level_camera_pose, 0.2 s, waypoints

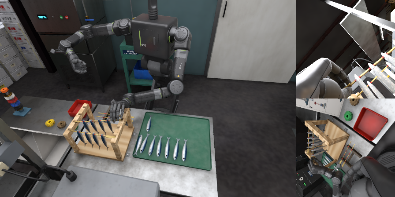R -440 566 924, 88 -5 -47, -14 92 -36, 16, tips 16 25 124, 15 69 125, 6 44 74, -10 40 66, -22 39 60. L -227 682 584, -12 23 -96, 21 96 20, 0, tips 16 -40 124, 21 -54 125, 4 -51 125, -12 -49 121, -28 -49 109. Base. Camera 876, -4 68 73, 100 7 0
R390642481588495453486592464016t500500500i500500500m500500500r500500500l500500500 L443670396488523404521596520000t500500500i500500500m500500500r500500500l500500500 B500500500

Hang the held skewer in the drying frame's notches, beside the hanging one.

R390642481588495453486592464015i500499500m500500499 L443671394492524403520595522000t499490496i499505498m501505498r501502499
